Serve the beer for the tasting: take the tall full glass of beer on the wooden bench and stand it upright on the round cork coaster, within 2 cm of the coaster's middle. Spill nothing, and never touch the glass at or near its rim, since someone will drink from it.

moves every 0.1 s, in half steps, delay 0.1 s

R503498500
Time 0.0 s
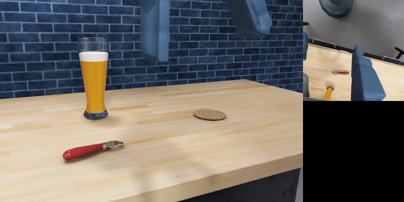C515 R502508313500600500408500460090e573382300

R496500504500500503500
R486504512502498504500
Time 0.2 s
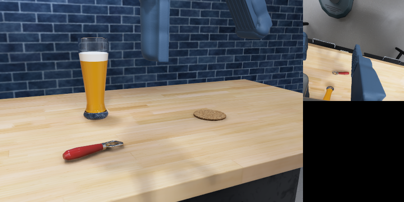C515 R501508314499600500408499460090e573382300

R470512530502496510500
R450522552505494515500
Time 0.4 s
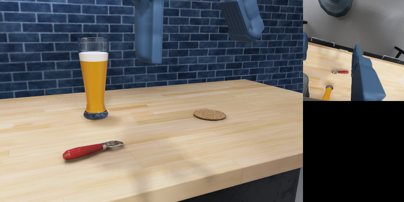C515 R498509316497600501409498459090e571383301

R436530571508492521500
R431532583510490522500
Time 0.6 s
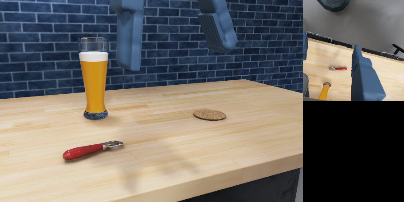C515 R490514325489599503411491456090e567385304

R432530590511490523500
R436530595513490525500
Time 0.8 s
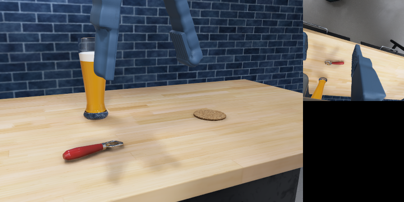C515 R483517334481598506413486452090e562388308

R440530599515490525500
R445528603517490523500
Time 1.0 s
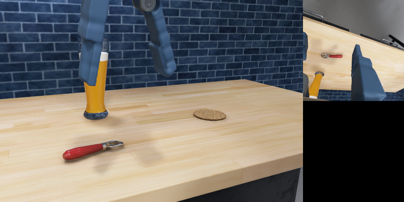C515 R477520344473596510416482448090e559391312

R450528606518492522500
R456526609521492522500
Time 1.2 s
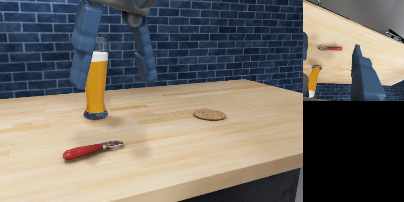C515 R471524355466593514419479445090e555394317

R463526610522492520500
R469524612524492519500
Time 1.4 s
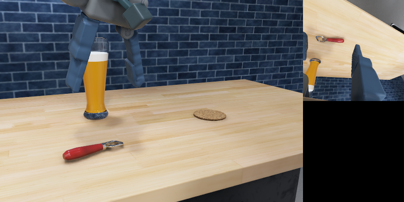C515 R467527366460590520422479441090e552398322

R476524616526494518500
R482522618526494518500
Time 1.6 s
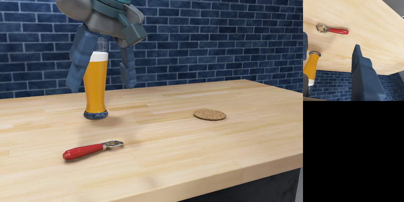C515 R465529374456586525424479438090e550402327

R489522620528494517500
R497520623528494514500
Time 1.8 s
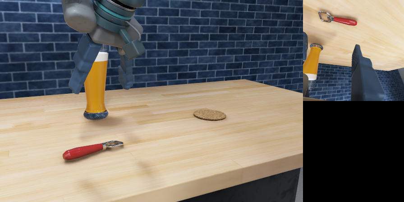C515 R463531386451581531427481435090e548406333

R504520624529496513500
R511518623530498511500
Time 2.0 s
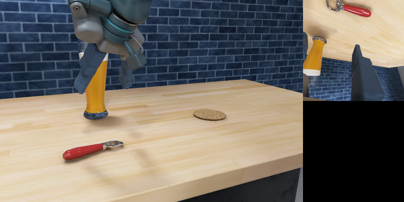C515 R463534398447576537429484432090e547411339

R519518617532498510500
R523516612533498508500
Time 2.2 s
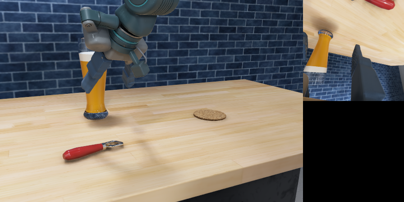C515 R465536413443569546430490429090e547415345

R525514598529500507500
R524510581524500506500
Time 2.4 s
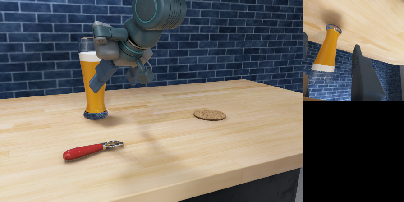C515 R467538423442563552431495428090e547420350

R521504557520500505500
R516502536514502502500
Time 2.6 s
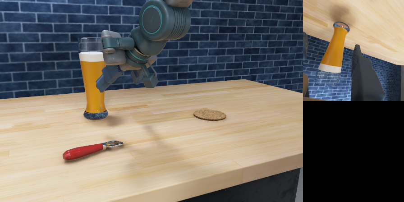C515 R469539428441559555431499428090e548423353

R511498518507502501500
hold
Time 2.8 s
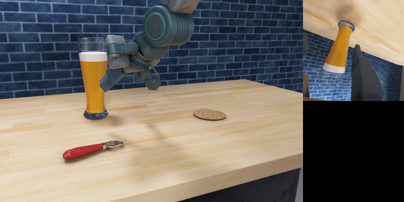C515 R469539430441558557431500428090e548424354

hold
hold
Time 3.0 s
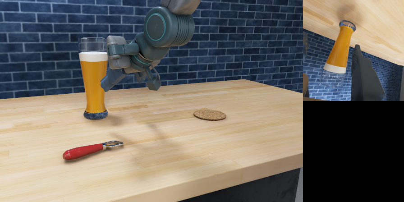C515 R469539430441558557431500428090e548424354

hold
hold
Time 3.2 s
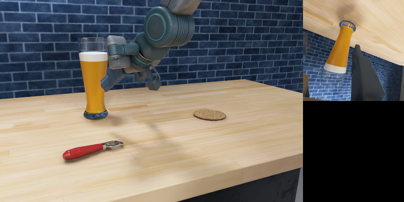C515 R469539430441558557430500428090e548424354

R504496498
R506494497
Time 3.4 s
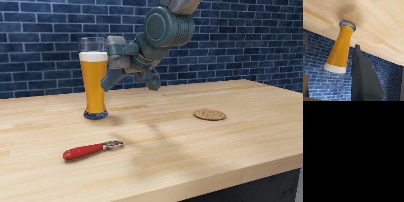C515 R469539430441558557430500428090e548424354

hold
hold
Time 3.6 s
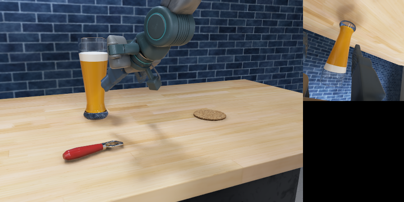C515 R470539429441558557430500428090e548423354

hold
R496502504
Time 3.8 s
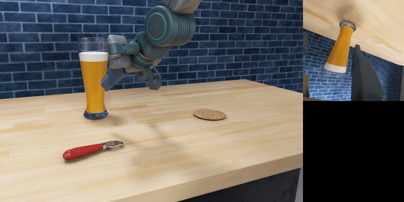C515 R469539429441558557430500428090e548424354

R488506511501500501500
R471514523506500505500
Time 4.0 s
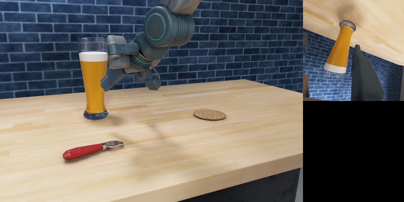C515 R468540430441558557430500428090e547425355

R459516533509500511500
R451520542515500516500
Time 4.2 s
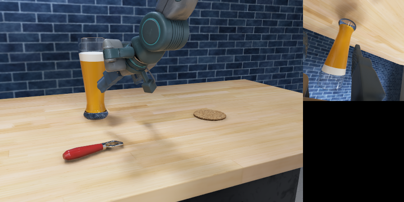C515 R464542434440554559430500428090e545430356

R449518548519500520500
R449516548518500519500
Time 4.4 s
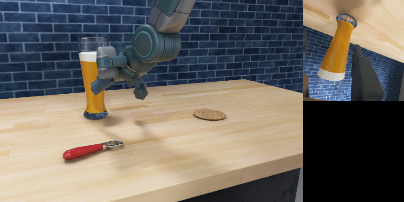C515 R458544439436547562430500428090e542438359

R452510548515500516500
R463504542
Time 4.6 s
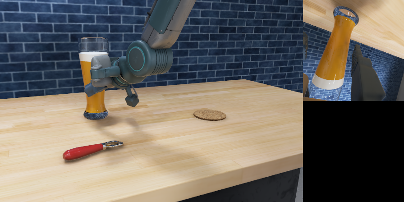C515 R453546444434540564430500428090e540446361

R475502534
R486498528
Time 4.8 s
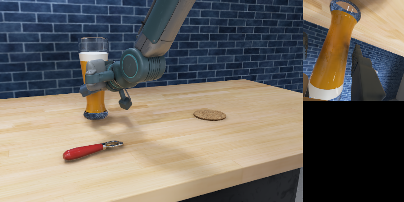C515 R449547448433538564430500428090e540450362

R494498522501500501500
R495496517
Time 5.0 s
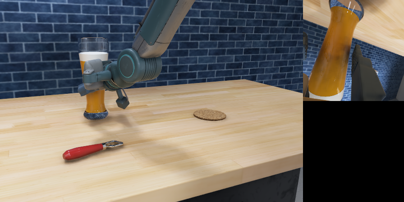C515 R449547450433537564430500428090e540452363

R495498512
R497498506
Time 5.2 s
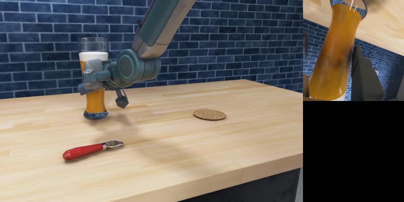C515 R448547451433537564430500428090e539454363

hold
hold
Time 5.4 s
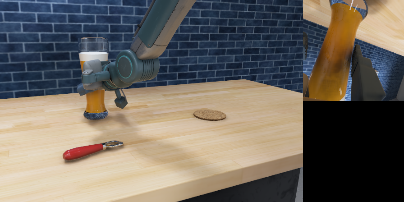C515 R448547452433537564430500428090e539454363

R503494497500500500460
R503494497500500500460
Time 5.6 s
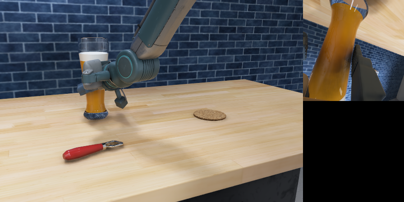C515 R448547451433538564430500428090e539454363

R504496498500500500460
R503496500500500500460
